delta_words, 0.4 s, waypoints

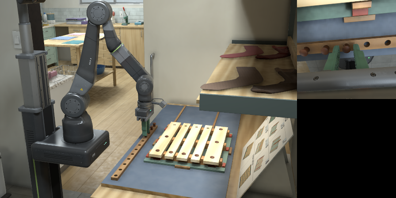R -23 632 1481, 0 100 0, -30 0 -95, 27. Base. Camera 685, -1 30 95, 100 2 0

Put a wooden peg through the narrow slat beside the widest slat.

R down 6 away 1 B500500500
